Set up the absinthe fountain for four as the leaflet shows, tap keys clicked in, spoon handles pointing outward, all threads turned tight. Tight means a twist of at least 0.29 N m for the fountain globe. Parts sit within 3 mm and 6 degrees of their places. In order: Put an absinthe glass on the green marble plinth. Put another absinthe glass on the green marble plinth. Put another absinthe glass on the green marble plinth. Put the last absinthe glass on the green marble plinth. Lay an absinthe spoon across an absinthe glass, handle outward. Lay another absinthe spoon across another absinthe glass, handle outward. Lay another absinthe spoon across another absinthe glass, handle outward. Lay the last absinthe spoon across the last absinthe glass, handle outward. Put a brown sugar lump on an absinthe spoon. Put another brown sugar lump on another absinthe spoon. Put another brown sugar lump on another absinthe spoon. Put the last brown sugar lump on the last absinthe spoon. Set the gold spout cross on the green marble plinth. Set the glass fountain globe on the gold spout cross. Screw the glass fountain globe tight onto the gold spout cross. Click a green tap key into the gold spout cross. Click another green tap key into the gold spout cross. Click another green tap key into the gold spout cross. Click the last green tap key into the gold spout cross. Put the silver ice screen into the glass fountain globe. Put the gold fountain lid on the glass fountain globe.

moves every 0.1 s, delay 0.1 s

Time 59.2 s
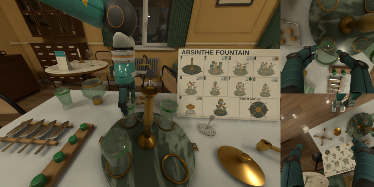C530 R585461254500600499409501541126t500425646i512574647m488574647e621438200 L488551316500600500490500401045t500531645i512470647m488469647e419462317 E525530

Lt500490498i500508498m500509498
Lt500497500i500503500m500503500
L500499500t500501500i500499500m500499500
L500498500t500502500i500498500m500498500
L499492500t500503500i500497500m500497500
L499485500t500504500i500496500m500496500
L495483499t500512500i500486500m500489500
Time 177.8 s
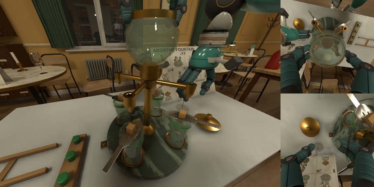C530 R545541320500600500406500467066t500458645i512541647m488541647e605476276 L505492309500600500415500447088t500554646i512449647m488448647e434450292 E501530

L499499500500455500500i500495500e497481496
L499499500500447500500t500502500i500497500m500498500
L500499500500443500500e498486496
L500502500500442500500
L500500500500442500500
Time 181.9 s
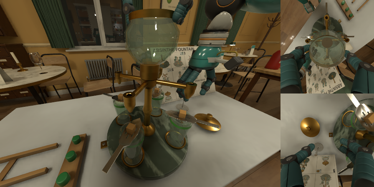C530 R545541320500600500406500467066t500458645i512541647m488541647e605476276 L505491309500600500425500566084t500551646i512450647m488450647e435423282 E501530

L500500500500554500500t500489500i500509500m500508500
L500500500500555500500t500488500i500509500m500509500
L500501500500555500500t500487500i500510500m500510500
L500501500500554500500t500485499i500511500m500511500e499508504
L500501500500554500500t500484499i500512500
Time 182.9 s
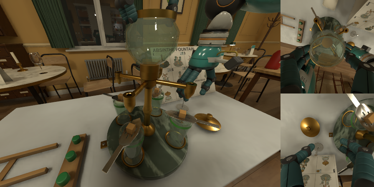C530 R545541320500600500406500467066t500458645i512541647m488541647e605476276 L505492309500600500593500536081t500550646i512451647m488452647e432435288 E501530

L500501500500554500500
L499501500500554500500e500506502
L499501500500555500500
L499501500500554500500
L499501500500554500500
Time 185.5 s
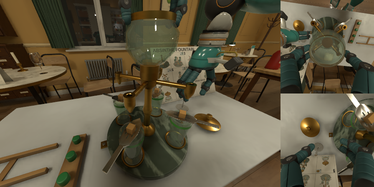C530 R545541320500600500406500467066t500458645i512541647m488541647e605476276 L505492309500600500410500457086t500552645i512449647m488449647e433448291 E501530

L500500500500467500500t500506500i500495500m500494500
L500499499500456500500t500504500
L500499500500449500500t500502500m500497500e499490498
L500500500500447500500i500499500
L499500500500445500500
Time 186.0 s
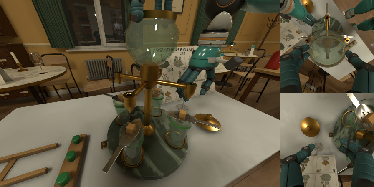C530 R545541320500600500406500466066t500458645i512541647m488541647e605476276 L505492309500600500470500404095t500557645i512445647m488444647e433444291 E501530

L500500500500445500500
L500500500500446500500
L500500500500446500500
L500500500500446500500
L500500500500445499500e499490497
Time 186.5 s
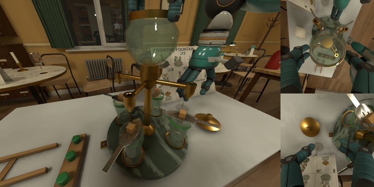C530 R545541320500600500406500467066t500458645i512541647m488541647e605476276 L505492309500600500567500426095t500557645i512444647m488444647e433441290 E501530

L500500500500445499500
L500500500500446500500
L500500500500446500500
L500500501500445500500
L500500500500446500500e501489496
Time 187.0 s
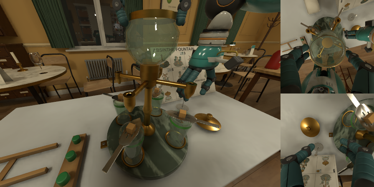C530 R545541320500600500406500467066t500458645i512541647m488541647e605476276 L504492309500600500598500519095t500557645i512444647m488444647e433436288 E501530

L500500500500446500500
L500500500500445500500
L500500500500445500500
L500500500500446500500
L500500500500445500500e502487494
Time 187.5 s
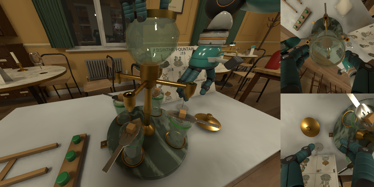C530 R545541320500600500406500467066t500458645i512541647m488541647e605476276 L505492309500600500535500594095t500557645i512444647m488444647e433431286 E501530

L500500500500445500500
L500500500500446499500
L500501500500446499500
L500500500500446500500
L500500500499446500500
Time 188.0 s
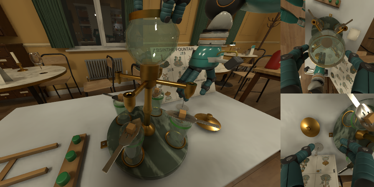C530 R545541320500600500406500467066t500458645i512541647m488541647e605476276 L504492309500600500438500578095t500557645i512444647m488444647e435424283 E501530

L500500500499446500500e505486492
L500500500500447500500
L500499500500457500500
L500500500500468500500
L500500500500479500500
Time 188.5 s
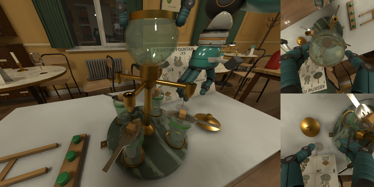C530 R545541320500600500406500467066t500458645i512541647m488541647e605476276 L504492309500600500400500503095t500557645i512444647m488444647e437418279 E501530

L500500500500487500500
L500500500500493500500
hold
hold
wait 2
L500500500500504500500t500491500i500508500m500507500
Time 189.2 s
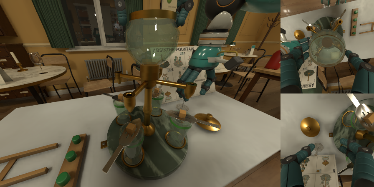C530 R545541320500600500406500467066t500458645i512541647m488541647e605476276 L504492309500600500400500490095t500557645i512444647m488444647e438417278 E501530

L500500500500510500500t500487500i500511500m500511500
L500500500500519500500i500511500
L500501500500529500500t500501500i500500499m500499500
L500501500500541500500t500498500i500504500m500503500
L500501500500550500500t500491500i500509500m500508500
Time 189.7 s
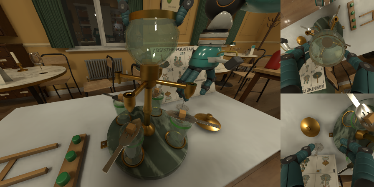C530 R545541320500600500406500467066t500458645i512541647m488541647e605476276 L504492309500600500404500526085t500551646i512449646m488449647e436421281 E501530

L499501500500554500500t500486500i500512500m500512500
L499501500500555500500
L499501500500555500500t500484500i500515500m500514500
L499501500500554500500t500484499e499509505
L499501500501555500500
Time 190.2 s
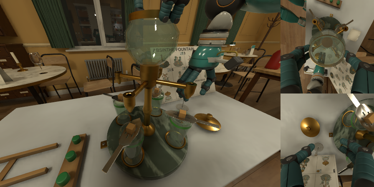C530 R545541320500600500406500467066t500458645i512541647m488541647e605476276 L505492309501600500472500596082t500550646i512451646m488450647e434427284 E501530

L499501500501555500500
L499501501500555501500
L499501501500555501500
L499501501501555500500
L499501501501555500500
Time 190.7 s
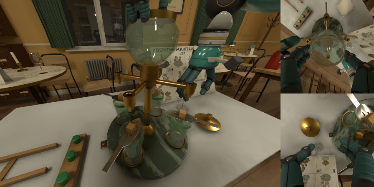C530 R545541320500600500406500467066t500458645i512541647m488541647e605476276 L505492309500600500568500573082t500550646i512451647m488451647e433433287 E501530

L499501501500555500500
L500501501500555500500e499507502
L500501501500555500500
L500501501500555500500
L500501501500555499500
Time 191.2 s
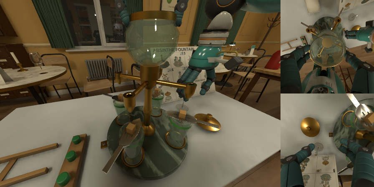C530 R545541320500600500406500467066t500458645i512541647m488541647e605476276 L505492309499600500598501479082t500550646i512451647m488451647e433439289 E501530

L500501501500555499500
L500501501500555500500
L500501500500554500500
L500501500500555500500e500505502
L500501500500555500500
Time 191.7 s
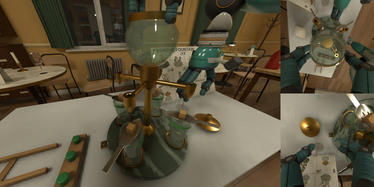C530 R545541320500600500406500467066t500458645i512541647m488541647e605476276 L504492309500600500532500405082t500550646i512452647m488451647e433443290 E501530

L500501500500555500500
L500501500499555500500
L500501500499555500500
L500501500500553500500
L500501500500544500500
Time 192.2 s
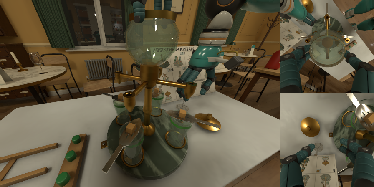C530 R545541320500600500406500467066t500458645i512541647m488541647e605476276 L505492309500600500435500424082t500550646i512452647m488451647e433447291 E501530

L500501500500533500500
L500501500500522501500
L500501500500514501500
L500501500500507500500
hold
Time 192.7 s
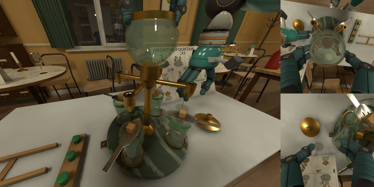C530 R545541320500600500406500467066t500458645i512541647m488541647e605476276 L505492309500600500407500463082t500550646i512452647m488451647e433449292 E501530

hold
hold
hold
L500501500500498500500t500491500i500507500m500506500
L500501500500497500500t500501500i500500501m500500501
L500501500500494500500t500502500i500498500m500498500
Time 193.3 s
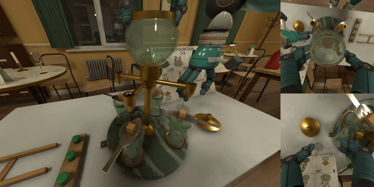C530 R545541320500600500406500467066t500458645i512541647m488541647e605476276 L505492309500600500407501462083t500551645i512451647m488450647e433449292 E501530

L500501500500489501500t500503500i500497500m500497500
L500500500499478501500t500503500i500497500m500497500e500494498
L500500500500467500500t500505500i500495500m500495500
L500500500500457500500m500497500
L500501500500450499500t500502500
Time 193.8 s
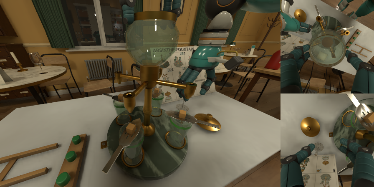C530 R545541320500600500406500467066t500458645i512541647m488541647e605476276 L505493309500600500436500423094t500557646i512446647m488445647e433447291 E501530

L500499500500446500500
L500499500500445500500
L500500500500446500500
L499501500500446500500e497490497
L500500500500446500500
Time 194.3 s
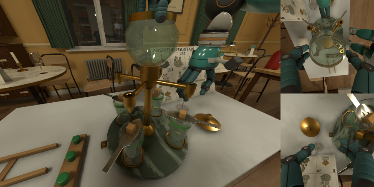C530 R545541320500600500406500467066t500458645i512541647m488541647e605476276 L504492309500600500533500406095t500557646i512445647m488445647e433443290 E501530

L500499500500446500500
L500500500500446500500
L500500500500446500500
L500500500500446500500
L500500500500445500500
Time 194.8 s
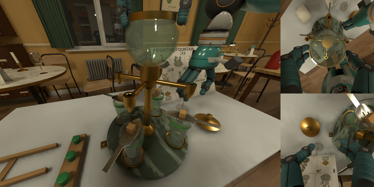C530 R545541320500600500406500467066t500458645i512541647m488541647e605476276 L505492309500600500598500479095t500557646i512445647m488445647e433439289 E501530

L500500500500446500500
L500500500500445500500e500488496
L500500500500445500500
L500500500500446500500
L500500500500446500500
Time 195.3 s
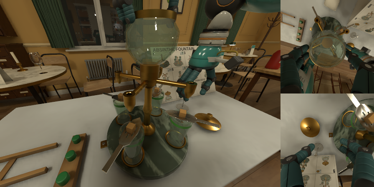C530 R545541320500600500406500466066t500458645i512541647m488541647e605476276 L505492309500600500569500573095t500557646i512445647m488445647e433433287 E501530

L500500500500446500500
L500500500500446500500
L500500500500445500500
L500500500500446500500e503486493
L500500500500446500500
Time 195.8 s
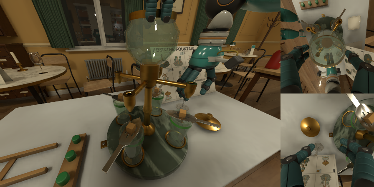C530 R545541320500600500406500467066t500458645i512541647m488541647e605476276 L504492309500600500473500596095t500557646i512445647m488445647e434427284 E501530

L500500500500445500500
L500501500499446500500
L500500500500446500500
L500500500500448500500
L500500500500457500500
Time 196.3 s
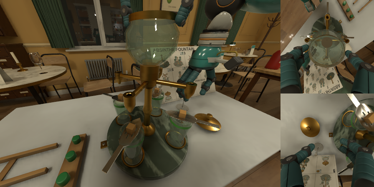C530 R545541320500600500406500467066t500458645i512541647m488541647e605476276 L504492309500600500404500528095t500557646i512445647m488445647e436421281 E501530

L500500500500468500500
L500500500500478500500
L500500500500486500500
L500500500500493500500
hold
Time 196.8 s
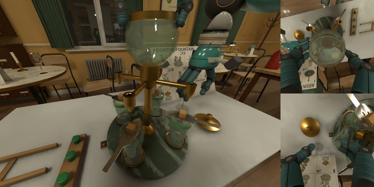C530 R545541320500600500406500467066t500458645i512541647m488541647e605476276 L504492309500600500401500490095t500557646i512445647m488445647e437418279 E501530

hold
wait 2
L500500500500504500500t500490500i500508500m500507500
L500500500500510500500t500486500i500511500m500511500
L500500500500519500500t500488500i500511500m500511500
L500500500500529500500t500499500i500501500m500501500
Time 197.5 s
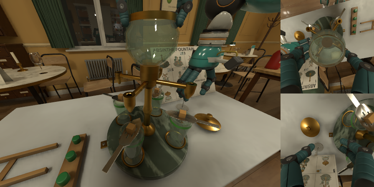C530 R545541320500600500406500467066t500458645i512541647m488541647e605476276 L504492309500600500400500500084t500551646i512450647m488450647e437419280 E501530

L500500500500541500500t500498500i500502500m500502500
L500500500500550500500e496509505
L500501500500554500500t500494500i500505500m500504500
L499501500500554500500m500505500
L499501500500555500500t500493500i500506500m500506500
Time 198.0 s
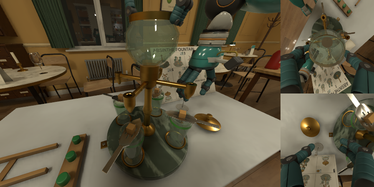C530 R545541320500600500406500467066t500458645i512541647m488541647e605476276 L505492309500600500435500576084t500551645i512450647m488450647e434425283 E501530

L499501500500555500500t500492500i500507500m500507500
L499501500500555500500t500491500i500508500
L499500500501554501500t500490500m500508500
L499500500501554501500t500489500i500509500m500509500
L499501501500554500500t500488500i500510500m500510500e499509504
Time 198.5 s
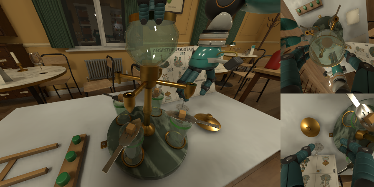C530 R545541320500600500406500467066t500458645i512541647m488541647e605476276 L505492309500600500532500595082t500550645i512451646m488451647e433432286 E501530

L499501501500552500500t500486500i500510500m500510500
L499501501501550500500i500511500m500511500
L499501501500547500500t500485499i500512500m500512500
L499501501500543500500t500484499m500513500
L500501500500540500500t500482499i500513500
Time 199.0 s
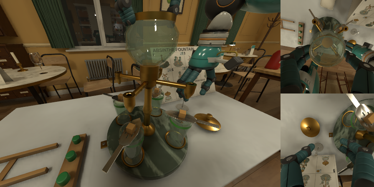C530 R545541320500600500406500467066t500458645i512541647m488541647e605476276 L504492309500600500594500533081t500550646i512453646m488452647e433437288 E501530

L501501498500538500500
L500501497500535500500t500480499m500514500
L500501497500533500500e499502501
L500501497500532500500t500477498i500512499m500515499
L499501497499531500500i500513499m500517499
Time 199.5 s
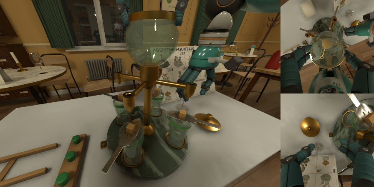C530 R545541320500600500406500466066t500458645i512541647m488541647e605476276 L505492310500600501596500472081t500551646i512453647m488451647e433439289 E501530

L499501498500530500500t500475497i500515499m500518499
L499501500500529500500
L500501500500527500500t500474497i500517499m500518499
L500501501500525500500
L501501502500525499500t500473497i500520499m500519499
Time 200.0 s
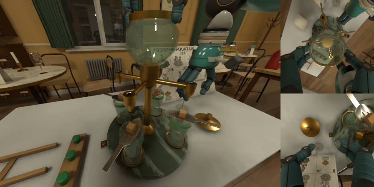C530 R545541320500600500406500467066t500458645i512541647m488541647e605476276 L504492309499600500571501430080t500550645i512452646m488453647e433441290 E501530

L501501502500525499500
L502501502500524500500
L502501501500522500500
L501501501500521500500
L501501501500519499500
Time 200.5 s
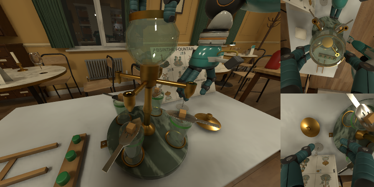C530 R545541320500600500406500467066t500458645i512541647m488541647e605476276 L504492309500600500540500408081t500550645i512452646m488452647e433443290 E501530

L501501501500516499500
L501501501500512500500
L501501501500507500500
hold
hold
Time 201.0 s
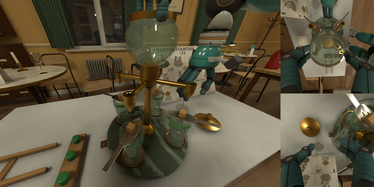C530 R545541320500600500406500467066t500458645i512541647m488541647e605476276 L504492309500600500520500402081t500550645i512452646m488452647e433444291 E501530

hold
hold
L501501501500509500500
L501501501500517500500
L501501500500520500500e501501500
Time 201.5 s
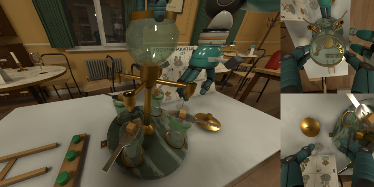C530 R545541320500600500406500467066t500458645i512541647m488541647e605476276 L504492309500600501508501400081t500550645i512452646m488452647e433444291 E501530

L501501500500520500500
L501501500499513500500
L500501501499506500500
hold
hold
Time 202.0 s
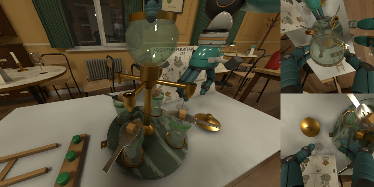C530 R545541320500600500406500467066t500458645i512541647m488541647e605476276 L504492309500600500488500401081t500550645i512452646m488452647e433445291 E501530

L500501500500509500500
L500501500500517500500
L501501500499521500500
L501501500499520500500
L500501500500513500500
